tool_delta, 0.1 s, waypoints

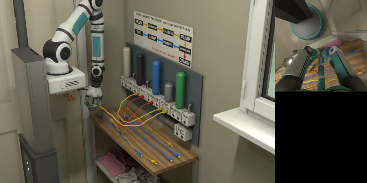R -289 982 2133, -21 98 -1, 71 15 69, 7, tips 0 -10 145, 9 -2 144, 6 9 145, -7 11 146, -11 -6 145. Base. Camera 1956, 0 38 93, 100 1 0

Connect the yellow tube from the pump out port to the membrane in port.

R484532479482485519526t500528477i465511466m478469464r524467463l536515464 B501500501
